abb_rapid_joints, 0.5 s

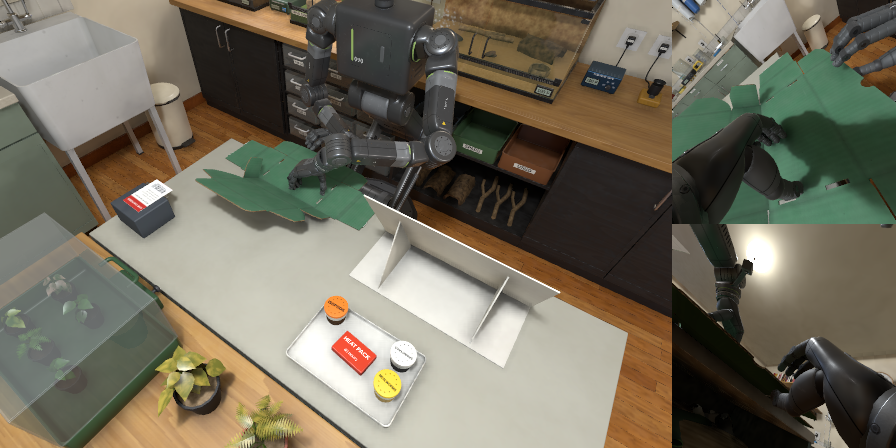R joints 1 15 -66 94 -119 -86 101, 341 -53 807, 96 -26 -11, 12 4 99, 30, tips 15 24 124, 21 69 125, 4 69 125, -13 70 122, -28 72 109. L joints 57 26 -52 85 78 -75 -42, 501 55 817, 1 -1 -100, -10 99 -1, 70, tips 15 -3 124, 21 -88 125, 4 -88 125, -12 -90 121, -28 -91 109. Torso joints 249. Base. Camera 1211 633 1660, -55 -37 -75, -57 82 1
T_ROB_R: MoveAbsJ [1.2,14.8,-66.4,93.6,-119.2,-86.5,100.6], vmax, fine, tool0;
T_ROB_R: g_MoveTo 29.7;
T_ROB_R: Set_thumb [15.0,24.2,124.0];
T_ROB_R: Set_index [21.1,68.7,125.4];
T_ROB_R: Set_middle [4.0,69.3,125.0];
T_ROB_R: Set_ring [-12.5,69.9,121.7];
T_ROB_R: Set_little [-27.8,72.1,109.2];
T_ROB_L: MoveAbsJ [56.8,25.9,-51.7,84.9,78.3,-74.8,-41.7], vmax, fine, tool0;
T_ROB_L: g_MoveTo 70.3;
T_ROB_L: Set_thumb [14.8,-2.8,124.1];
T_ROB_L: Set_index [20.9,-88.1,125.2];
T_ROB_L: Set_middle [4.3,-88.0,124.7];
T_ROB_L: Set_ring [-12.2,-90.1,121.5];
T_ROB_L: Set_little [-28.0,-91.1,108.6];
Set_torso [249.1];
Set_base [0.0,0.0,0.0];

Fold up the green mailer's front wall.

T_ROB_R: MoveAbsJ [-1.0,14.7,-63.3,109.3,-109.4,-76.6,87.2], vmax, fine, tool0;
T_ROB_R: g_MoveTo 21.5;
T_ROB_R: Set_thumb [15.2,23.9,124.0];
T_ROB_R: Set_index [21.1,68.9,125.4];
T_ROB_R: Set_middle [4.0,69.4,125.0];
T_ROB_R: Set_ring [-12.5,69.9,121.8];
T_ROB_R: Set_little [-27.7,71.9,109.2];
T_ROB_L: MoveAbsJ [56.0,25.8,-52.3,84.1,77.7,-74.3,-42.2], vmax, fine, tool0;
T_ROB_L: g_MoveTo 70.1;
T_ROB_L: Set_thumb [14.8,-6.3,124.2];
T_ROB_L: Set_index [20.9,-91.0,125.2];
T_ROB_L: Set_middle [3.3,-92.3,126.7];
T_ROB_L: Set_ring [-12.2,-89.9,121.5];
T_ROB_L: Set_little [-28.0,-91.1,108.8];
